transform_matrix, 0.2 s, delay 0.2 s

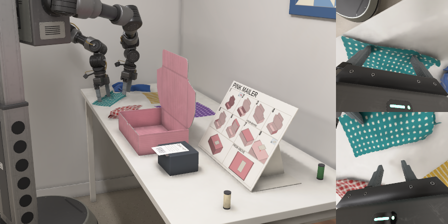R 542 -11 842, -9 15 -98, 86 51 0, 50. L 472 109 795, 8 -12 -99, 84 54 0, 110. Base. Camera -785 -1880 1412, 63 72 -29, 75 -66 1
right matrix: -0.507 0.858 -0.086 0.542 0.844 0.514 0.152 -0.011 0.175 0.005 -0.985 0.842; gripper: 0.050
left matrix: -0.539 0.839 0.079 0.472 0.830 0.545 -0.120 0.109 -0.144 0.001 -0.990 0.795; gripper: 0.110
base: 0.000 0.000 0.000

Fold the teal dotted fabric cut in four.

right matrix: -0.527 0.845 -0.092 0.530 0.832 0.535 0.148 0.014 0.174 0.001 -0.985 0.839; gripper: 0.073
left matrix: -0.544 0.834 0.093 0.471 0.824 0.552 -0.130 0.113 -0.159 0.006 -0.987 0.804
